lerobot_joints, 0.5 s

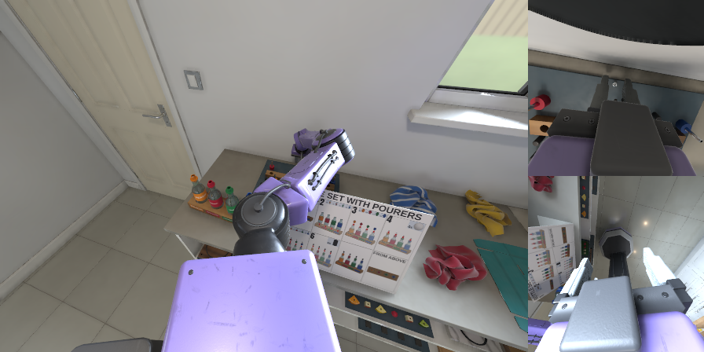R joints 142 19 59 83 103 110 -165, 484 -72 433, 0 0 -100, 0 -100 0, 94. L joints 98 40 -54 62 89 -46 -22, 326 814 54, 15 34 -93, 92 -38 0, 27. Torso joints 826. Base. Head 85 46. Camera 58 81 704, 6 69 -72, 100 -9 0
{"right_j1.pos": 142.5, "right_j2.pos": 19.1, "right_j3.pos": 59.5, "right_j4.pos": 82.8, "right_j5.pos": 103.3, "right_j6.pos": 110.1, "right_j7.pos": -165.5, "right_grip.pos": 100, "left_j1.pos": 97.5, "left_j2.pos": 39.8, "left_j3.pos": -54.2, "left_j4.pos": 61.9, "left_j5.pos": 88.6, "left_j6.pos": -45.7, "left_j7.pos": -22.0, "left_grip.pos": 29, "t1.pos": 826.2, "forward.pos": 0.0, "left.pos": 0.0, "turn_left.pos": 0.0, "pan.pos": 84.9, "tilt.pos": 45.8}

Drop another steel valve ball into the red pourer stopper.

{"right_j1.pos": 142.4, "right_j2.pos": 19.2, "right_j3.pos": 59.5, "right_j4.pos": 83.0, "right_j5.pos": 103.3, "right_j6.pos": 109.9, "right_j7.pos": -165.3, "right_grip.pos": 100, "left_j1.pos": 94.0, "left_j2.pos": 40.1, "left_j3.pos": -52.7, "left_j4.pos": 59.7, "left_j5.pos": 90.4, "left_j6.pos": -45.5, "left_j7.pos": -21.7, "left_grip.pos": 29, "t1.pos": 827.5, "forward.pos": 0.1, "left.pos": 0.0, "turn_left.pos": 0.0, "pan.pos": 84.8, "tilt.pos": 45.7}
